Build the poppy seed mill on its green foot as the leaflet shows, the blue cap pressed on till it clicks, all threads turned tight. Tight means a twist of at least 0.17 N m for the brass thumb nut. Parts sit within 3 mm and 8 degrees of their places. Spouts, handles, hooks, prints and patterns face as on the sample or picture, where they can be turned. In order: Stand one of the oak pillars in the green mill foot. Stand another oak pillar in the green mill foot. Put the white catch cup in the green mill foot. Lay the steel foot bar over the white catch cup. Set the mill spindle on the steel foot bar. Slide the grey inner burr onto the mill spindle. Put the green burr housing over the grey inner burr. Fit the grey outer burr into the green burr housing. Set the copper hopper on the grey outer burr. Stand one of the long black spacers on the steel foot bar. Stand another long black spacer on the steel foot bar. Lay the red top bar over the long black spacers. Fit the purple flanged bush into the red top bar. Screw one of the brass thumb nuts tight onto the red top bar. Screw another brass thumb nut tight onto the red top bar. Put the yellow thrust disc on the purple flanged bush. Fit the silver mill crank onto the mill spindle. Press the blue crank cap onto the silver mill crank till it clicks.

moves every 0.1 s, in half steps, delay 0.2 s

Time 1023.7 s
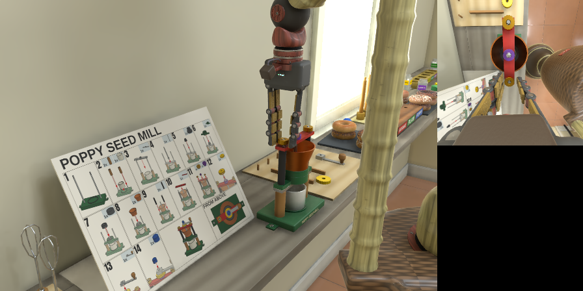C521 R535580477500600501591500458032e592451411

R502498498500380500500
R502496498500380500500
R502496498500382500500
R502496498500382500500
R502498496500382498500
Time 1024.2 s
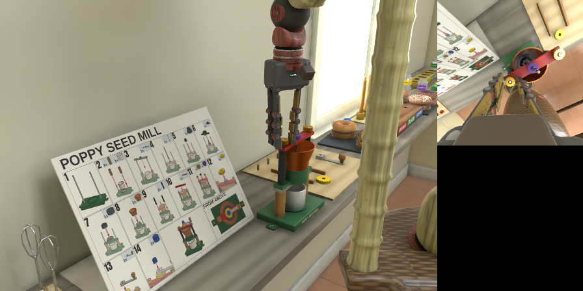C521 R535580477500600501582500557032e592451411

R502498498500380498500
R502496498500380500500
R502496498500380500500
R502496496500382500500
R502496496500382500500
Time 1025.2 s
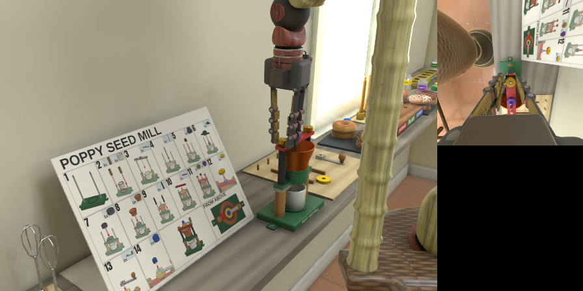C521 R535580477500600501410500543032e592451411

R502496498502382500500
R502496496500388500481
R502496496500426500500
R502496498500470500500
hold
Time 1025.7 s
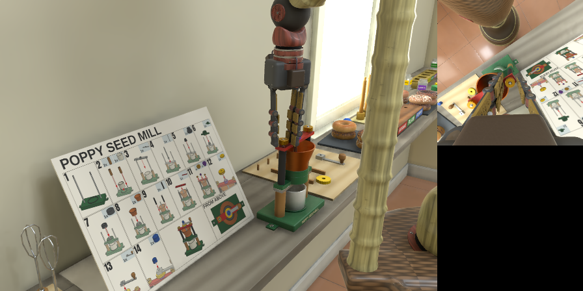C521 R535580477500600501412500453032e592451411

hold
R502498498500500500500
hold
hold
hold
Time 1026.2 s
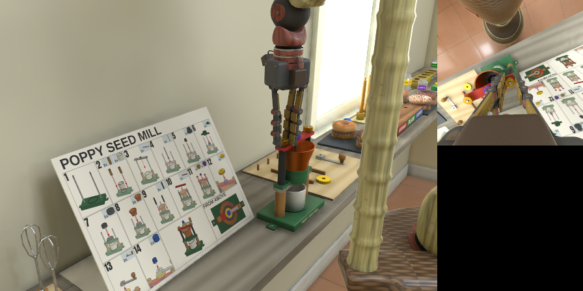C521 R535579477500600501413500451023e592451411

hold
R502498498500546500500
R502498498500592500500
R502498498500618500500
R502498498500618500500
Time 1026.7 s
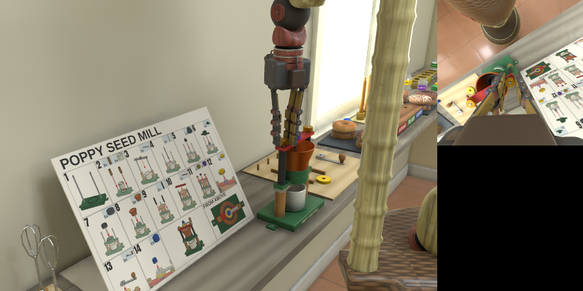C521 R535580477500600501401500490022e592451411

R502498498500620500500
R504498498502620502500
R504498496502620502500
R504498496502618502500
R506498496502618502500
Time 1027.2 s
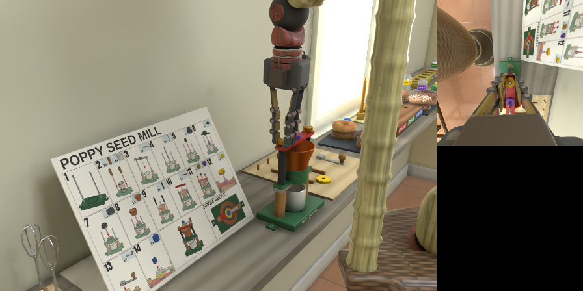C521 R535580477500600501441499581022e592451411

R506498496502620502500
R506498494502620502500
R506498494502620502500
R506498494502620500500
R504498492502620500500
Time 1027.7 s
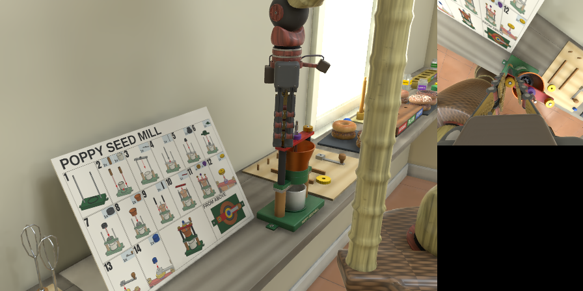C521 R535580477500600501530499595022e592451411

R504498492500620500500
R504498492500618500500
R504498492500618500500
R502498492500620500500
R502498492500620500500
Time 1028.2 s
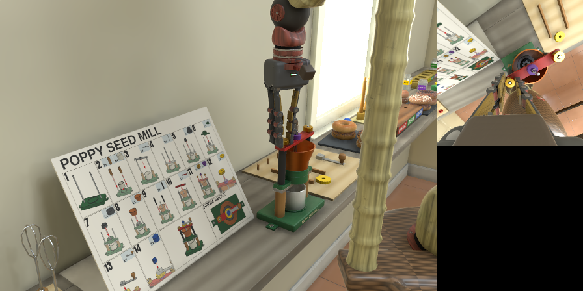C521 R535580477500600501599500511022e592451411

R502498492500620500500
R502498492500618502500
R500498492500618502500
R500498492500620502500
R500498492500620502500
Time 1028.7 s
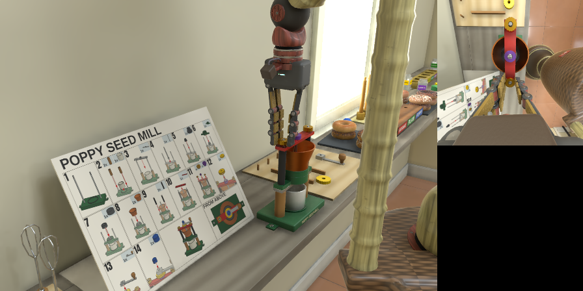C521 R535580477500600501568501427022e592451411

R500498494502620502500
R500498494502618502500
R500498494502618502500
R500498496502612502510
R500498496502574502500
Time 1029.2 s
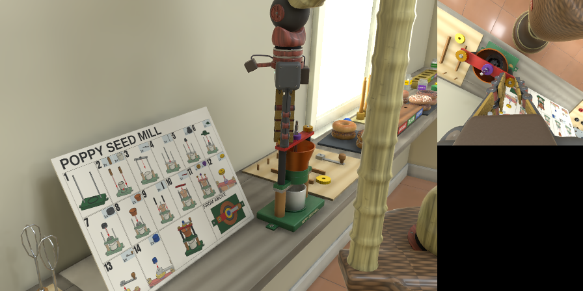C521 R535580477500600500461501408022e592451411

R500498496502532502500
hold
hold
hold
hold
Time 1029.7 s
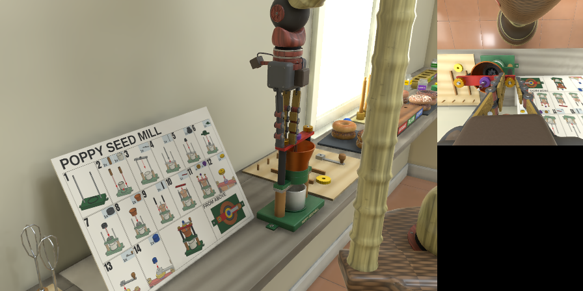C521 R535580477500600501441501419032e592451411

hold
hold
hold
hold
R502496498500452500500
R502496498500406498500
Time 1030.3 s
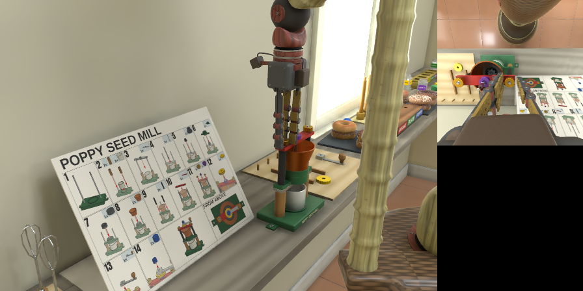C521 R535580477500600501441501419032e592451411

R502496498500382498500
R502496498500382500500
R502496498500382500500
R502496498500382500500
R502498496500380500500
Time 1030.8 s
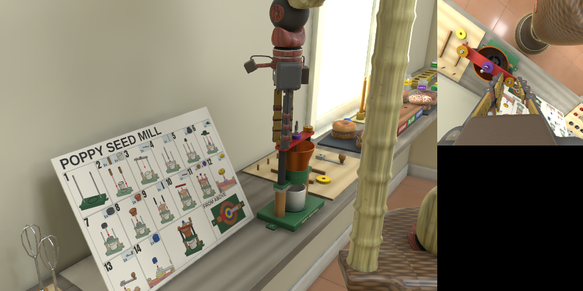C521 R535580477500600501519501402032e592451411

R502498498500380500500
R502496498500380500500
R502496498500382500500
R502496496500382498500
R502498496500380498500
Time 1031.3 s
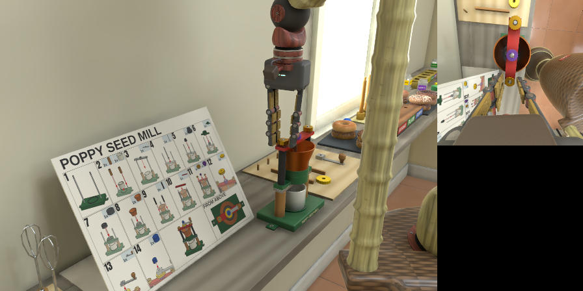C521 R535580477500600501595501468032e592451411

R502496498500380500500
R502496498500380500500
R502496498500382500500
R502498498500382498500
R502498498500382500500
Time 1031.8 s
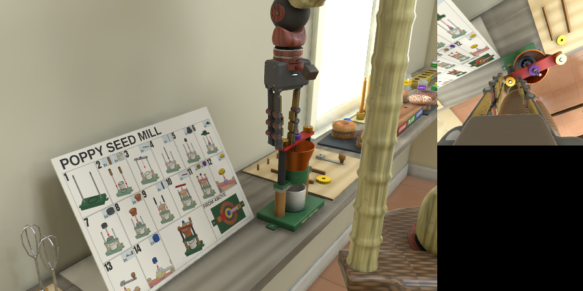C521 R535580477500600501576499565032e592451411

R502496498500380500500
R502496498500380500500
R502496498500380500500
R502496496500380500500
R502496498502382500500
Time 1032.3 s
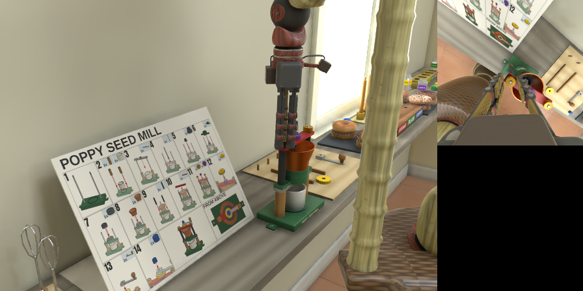C521 R535580477500600501471499596032e592451411

R502496498502382500500
R502498496500380498500
R502498496500380498500
R502496498500382500500
R502496498500382500500
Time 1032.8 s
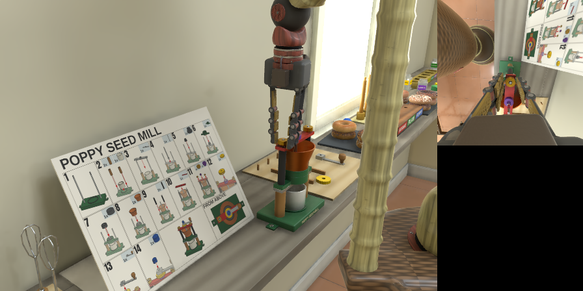C521 R535580477500600501406500533032e592451411

R502496498500388500481
R502498498500426500500
R502496498500470500500
hold
hold
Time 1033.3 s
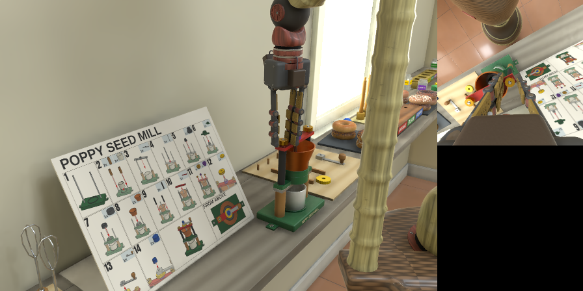C521 R535580477500600501412500452032e592451411

hold
hold
hold
R502498498500546500500
R502498498500592500500
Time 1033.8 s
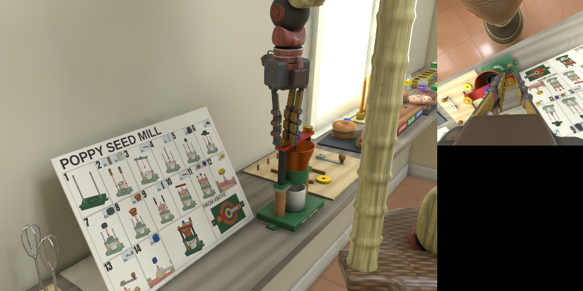C521 R535580477500600501412500452023e592451411

R502498498502616500500
R502498498502616502500
R504498496502618502500
R504498496502618502500
R504498496502618502500
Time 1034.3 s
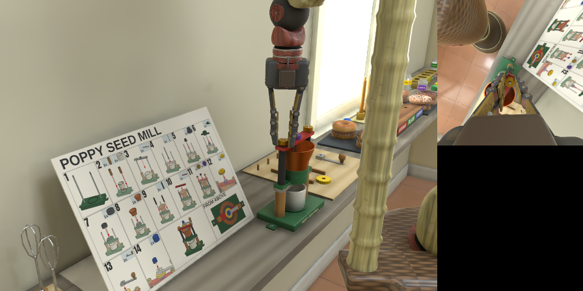C521 R535580477500600501405500530022e592451411

R504498496502618502500
R504498496502618502500
R504498494502620502500
R504498494502620502500
R504498494502618502500
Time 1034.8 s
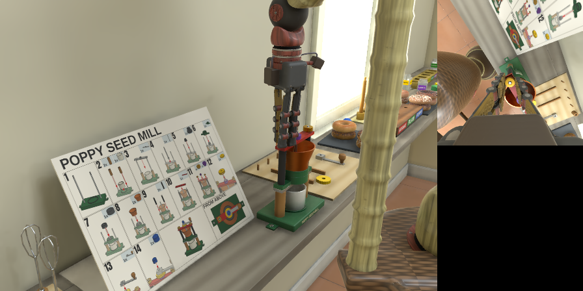C521 R535580477500600501477499597022e592451411

R504498494502618500500
R504498492502618500500
R504498492502618500500
R504498492502618500500
R504498492500618500500
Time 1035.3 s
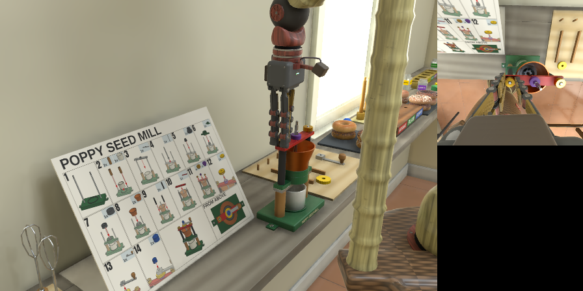C521 R535580477500600501579500561022e592451411

R502498492500618500500
R502498492500618500500
R502498492500620500500
R500498492500618502500
R500498492500618502500
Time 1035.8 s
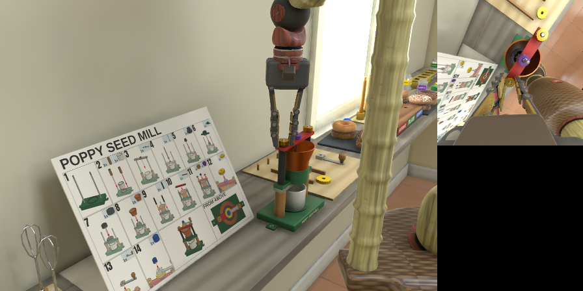C521 R535580477500600502596500473022e592451411

R500498494500620502500
R500498494500620502500
R500498494500622502500
R500498496500616502500
R502498496500578502500
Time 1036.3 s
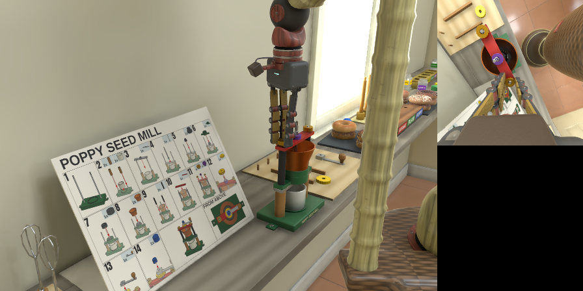C521 R535580477500600501518501402023e592451411

R504498494500536502500
hold
hold
R504498494500504500510
hold
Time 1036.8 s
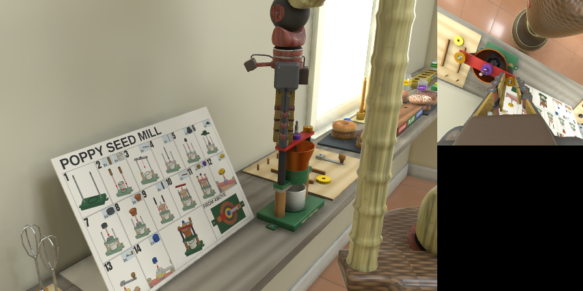C521 R535580477500600501485501401022e592451411

hold
hold
R504498496
hold
R506496500
